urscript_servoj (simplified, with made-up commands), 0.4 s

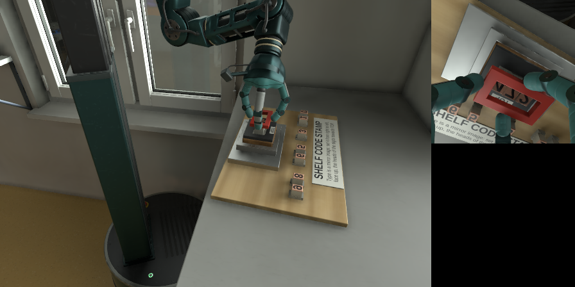R joints 45 7 103 -40 -98 -111, 280 -295 104, 0 0 -100, 55 84 0, 51, tips 0 -33 152, 30 17 152, -30 17 152. Torso joints 838. Base. Camera 5 -868 463, 22 79 -57, 96 -27 -1
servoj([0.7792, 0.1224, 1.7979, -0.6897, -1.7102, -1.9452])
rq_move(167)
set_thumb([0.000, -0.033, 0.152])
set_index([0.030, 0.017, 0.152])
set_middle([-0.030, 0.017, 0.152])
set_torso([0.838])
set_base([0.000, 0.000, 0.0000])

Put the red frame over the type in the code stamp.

servoj([0.7818, 0.1164, 1.7860, -0.6884, -1.6940, -1.9335])
rq_move(193)
set_thumb([0.000, -0.029, 0.151])
set_index([0.024, 0.014, 0.151])
set_middle([-0.024, 0.014, 0.151])
